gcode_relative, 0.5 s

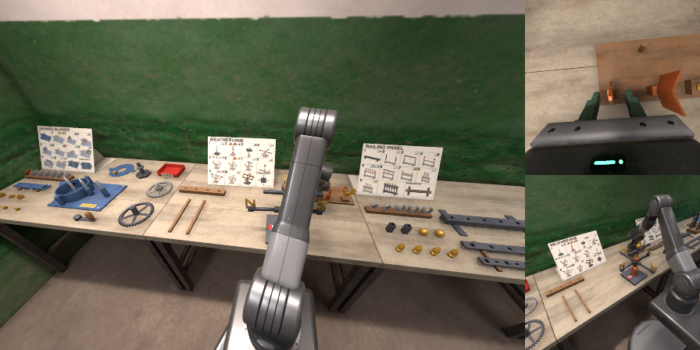R 670 -188 58, 39 0 -92, 0 -100 0, 45. Base. Head 7 38. Camera -82 10 736, 79 10 -61, 12 -99 0

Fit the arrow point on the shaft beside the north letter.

G91 G1 X4.0 Y0.1 Z-22.0 A0.0 B0.1 C0.5 S45.2
